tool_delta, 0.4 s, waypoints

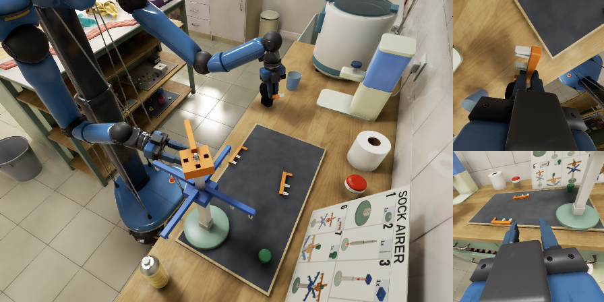R -157 678 556, 94 26 -23, -24 0 -97, 45. L 198 668 887, 14 98 -11, -97 11 -22, 13. Base. Camera 1832, 0 76 65, 100 0 0

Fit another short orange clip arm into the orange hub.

R499503500500500500500 L628553454470521477487 B500500500
